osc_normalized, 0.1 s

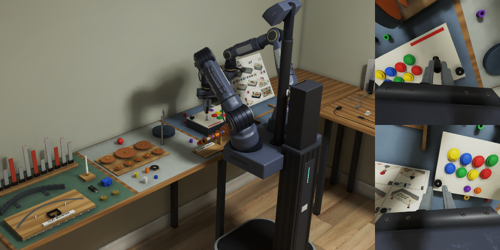R 538 -241 172, 0 0 -100, -26 97 0, 19. L 483 -3 138, -1 1 -100, 51 86 0, 14. Base. Camera -1454 1953 1372, 66 -61 -44, -68 -73 0

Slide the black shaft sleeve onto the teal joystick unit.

[0.000, 0.000, 0.000, 0.000, 0.000, 0.000, 0.65, 0.012, -0.022, -0.013, 0.000, 0.000, 0.000, 0.80, 0.000, 0.000, 0.000]
